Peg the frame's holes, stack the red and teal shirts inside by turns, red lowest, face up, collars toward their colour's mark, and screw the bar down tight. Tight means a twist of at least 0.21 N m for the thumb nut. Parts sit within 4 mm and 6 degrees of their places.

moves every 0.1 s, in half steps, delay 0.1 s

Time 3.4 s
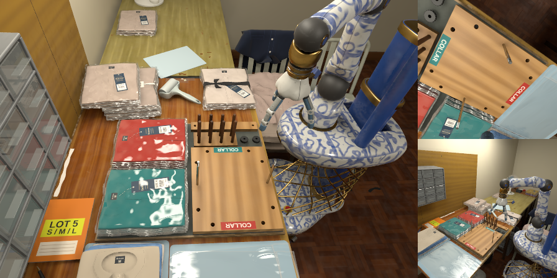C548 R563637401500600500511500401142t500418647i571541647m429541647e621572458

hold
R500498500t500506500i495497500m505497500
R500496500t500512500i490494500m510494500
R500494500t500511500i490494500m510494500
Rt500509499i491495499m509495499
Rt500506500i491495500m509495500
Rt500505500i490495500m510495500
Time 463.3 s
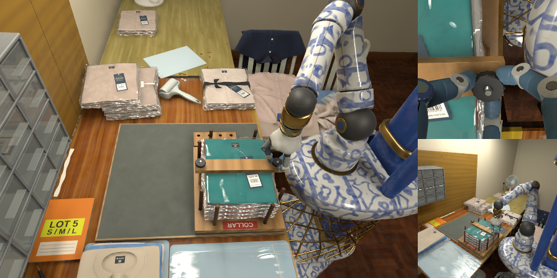C548 R565674385500600500588500453023t500481646i521506646m488513645e601578450

R501498503500510500500
R501496503500514500500t501531481i458486469m526468471
R501496503500518500500
R501498503498518499500t501531480i457487468m525467470
R501498503498512499500
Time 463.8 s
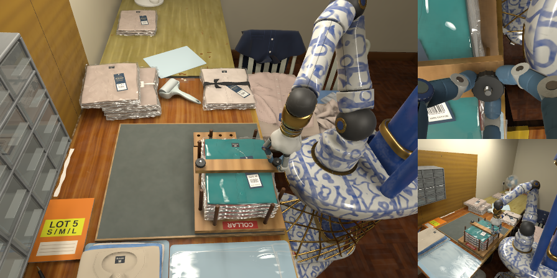C548 R565674385500600501584501446023t500480646i521506646m489514645e602576449

Rt501531480i456489468m524465470
Rt501531481i456490469m524464470
Rt501531481m523463470
Rt501524486i463489476m521470477
R501496503t500509496i487496495m508491495
Rt500499500i500500501m500501500
Rt500499500i501501500m499500500
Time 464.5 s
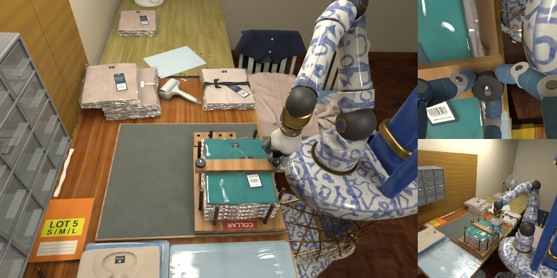C548 R565674386500600500582500443024t500480646i521505646m489515645e602576449

Rt500499500i501502500m498500500
Rt500499499i501502499m498499499
Rt500495500i504504500m493501500
Rt500487500i507508500m485504500
Rt500483500i511511500m479505500
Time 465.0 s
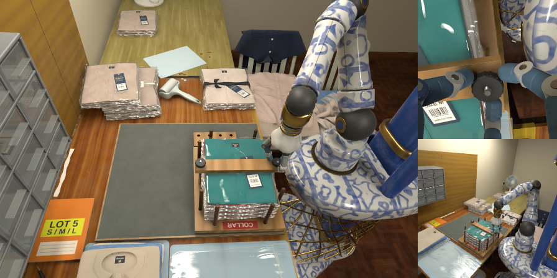C548 R565674386500600500581500442035t500474646i525508646m483517646e603576449

Rt500485500i511511500m482505500
Ri508508500m489502500
hold
hold
hold
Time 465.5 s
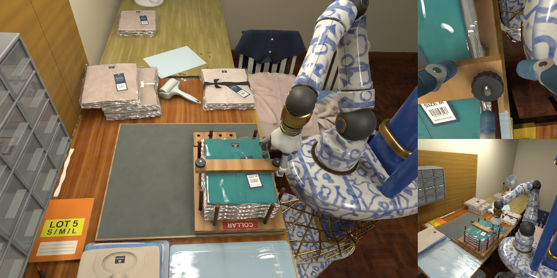C548 R565674386500600500581500442068t500457646i536520646m464522646e603576449

R500496500
R500478500
R500456500
R500430500
R500410500
R500402500
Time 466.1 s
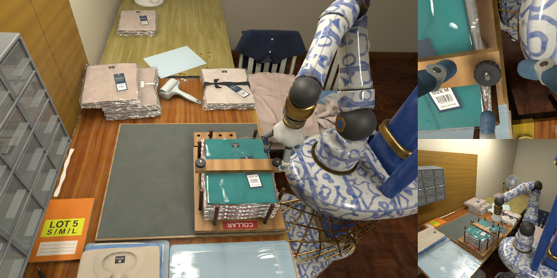C548 R565664386500600500581500442069t500457646i537521646m463521646e606578452

R500408500
R500444500
R500480500
hold
hold
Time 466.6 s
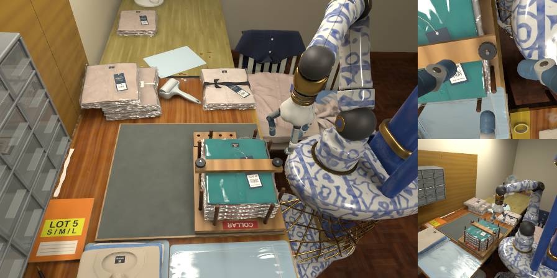C548 R565646386500600500581500442069t500457646i537521646m463521646e609579455

hold
hold
hold
hold
hold
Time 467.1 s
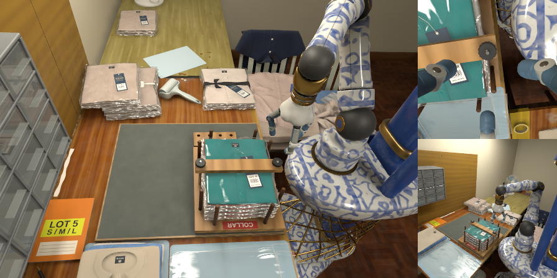C548 R565646386500600500581500442069t500457646i537521646m463521646e608579455

hold
hold
hold
hold
hold
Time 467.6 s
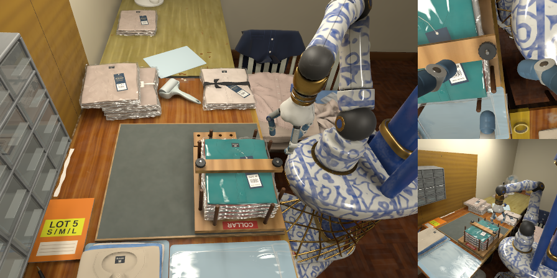C548 R565646386500600500581500442069t500457646i537521646m463521646e608579455

done
